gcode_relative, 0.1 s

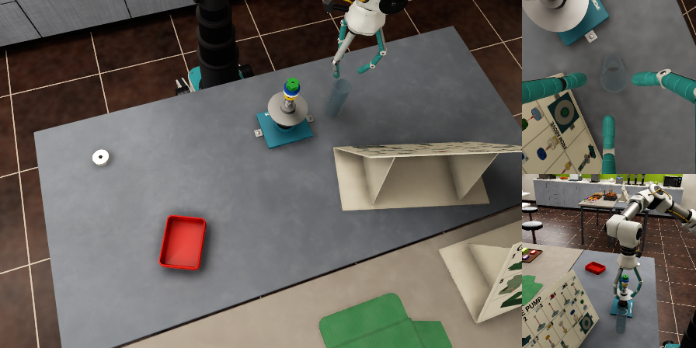R 498 169 1038, 1 0 -100, -35 94 0, 59, tips 0 -36 199, 31 18 199, -31 18 200. Base. Camera 934 -310 1791, -32 19 -93, 43 90 4

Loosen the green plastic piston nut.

G91 G1 X-1.5 Y-21.6 Z8.6 A-0.1 B0.1 C0.6 S54.5
M100 (thumb) 0.0 1.7 -0.6
M100 (index) -3.3 -2.3 -0.4
M100 (middle) 2.4 -1.5 -1.0
